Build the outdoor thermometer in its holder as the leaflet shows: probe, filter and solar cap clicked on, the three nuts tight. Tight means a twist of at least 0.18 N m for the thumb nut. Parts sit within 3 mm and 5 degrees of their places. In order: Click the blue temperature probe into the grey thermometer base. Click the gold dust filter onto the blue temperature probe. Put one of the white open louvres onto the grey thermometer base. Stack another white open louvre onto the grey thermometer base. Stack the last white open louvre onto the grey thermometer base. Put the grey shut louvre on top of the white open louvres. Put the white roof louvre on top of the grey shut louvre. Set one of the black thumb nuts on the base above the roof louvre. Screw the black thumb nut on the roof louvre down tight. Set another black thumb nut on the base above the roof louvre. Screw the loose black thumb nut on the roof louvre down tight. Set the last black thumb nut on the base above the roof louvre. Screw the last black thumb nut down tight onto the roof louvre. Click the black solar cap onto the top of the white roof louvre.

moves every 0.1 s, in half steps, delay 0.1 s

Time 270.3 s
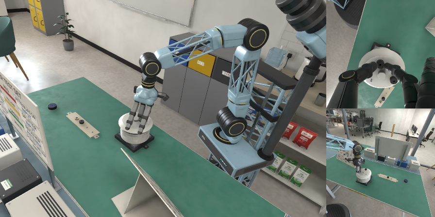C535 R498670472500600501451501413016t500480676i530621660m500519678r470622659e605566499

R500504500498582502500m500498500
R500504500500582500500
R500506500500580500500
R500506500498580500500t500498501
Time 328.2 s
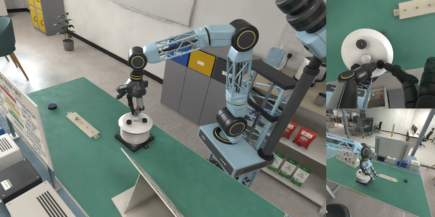C535 R484671485500600500457500590018t500478676i530621660m500519678r470623659e594568498

R502504500500586500500r500494505
R502504500500586500500i500498501r500496503
R502504500500584500500i500498501r500495504
R502504500500584498500
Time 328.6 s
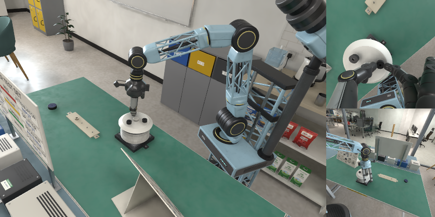C535 R484671485499600500519500598017t500478676i530618663m500519678r470617663e595567497

R502504500498584498500i500495504r500496503
R502504500500584500500
R504504500500580500500
R502504500500552500500
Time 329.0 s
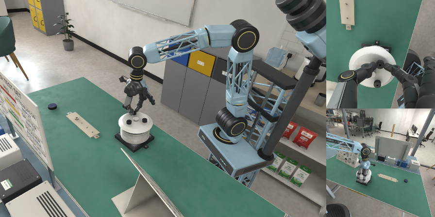C535 R484671485500600500573500568017t500478676i530614666m500518677r470613666e595567496

R502504500500520500500
R502504500
hold
Rr500499501
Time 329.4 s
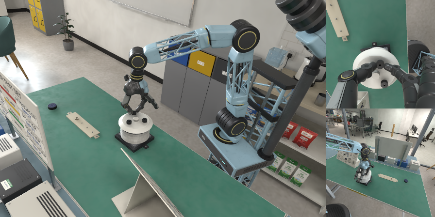C535 R484671485499600500583500556017t500478676i530613667m500518677r470613666e595567496

R502496500
R502490500500498498500r500499500
R500492500500470498500r500501499
R498498502500436500500t500498501i500511491m500504502r500511491
R498500502500420500500t500497501r500513490
